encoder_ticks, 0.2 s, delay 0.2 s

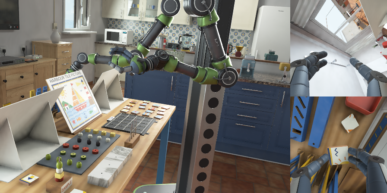R joints 17 24 65 14 -52 158, 658 -378 103, -1 0 -100, -100 1 1, 45, tips 0 -32 145, 12 30 147, -12 30 147. L joints -3 -35 141 -51 -46 1, 464 273 429, 97 4 22, 12 76 -64, 54, tips 0 36 146, 12 -35 146, -12 -35 146. Torso joints 753. Base. Camera 578 1464 588, -22 -94 -26, -98 20 9
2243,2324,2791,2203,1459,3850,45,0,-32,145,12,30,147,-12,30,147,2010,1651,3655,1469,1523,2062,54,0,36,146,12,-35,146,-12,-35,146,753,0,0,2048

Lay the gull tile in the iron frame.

2313,2279,3083,2413,1060,3516,30,0,-28,145,12,28,146,-12,28,146,2010,1652,3654,1469,1522,2061,55,0,37,146,12,-36,146,-12,-36,146,753,0,0,2048
